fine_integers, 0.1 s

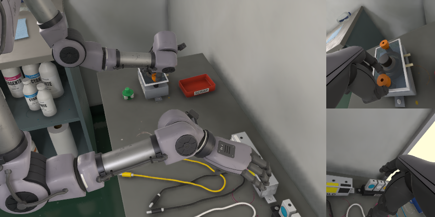R 494 -220 184, 30 -2 -95, 84 -47 27, 96, tips 15 -12 123, 26 105 124, 5 106 125, -16 106 122, -40 102 103. L 409 361 97, 1 0 -100, 39 -92 0, 10, tips 14 -29 124, 22 -64 125, 5 -45 63, -12 -43 55, -28 -40 51. Base. Camera 207 -662 838, 16 73 -66, 97 -26 -5
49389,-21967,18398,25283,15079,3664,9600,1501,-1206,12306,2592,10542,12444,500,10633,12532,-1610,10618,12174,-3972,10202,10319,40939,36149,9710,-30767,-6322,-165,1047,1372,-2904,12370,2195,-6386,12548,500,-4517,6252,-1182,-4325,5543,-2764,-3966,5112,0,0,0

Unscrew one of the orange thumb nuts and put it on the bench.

49380,-21948,18387,25293,15089,3661,9600,1499,-1201,12307,2591,10539,12445,500,10631,12533,-1610,10615,12175,-3972,10200,10320,40996,36021,9710,-28687,-12840,21,0,2276,-6671,10543,1892,-2351,10240,500,-4492,6301,-1162,-4334,5544,-2742,-3973,5105,-2,-2,0
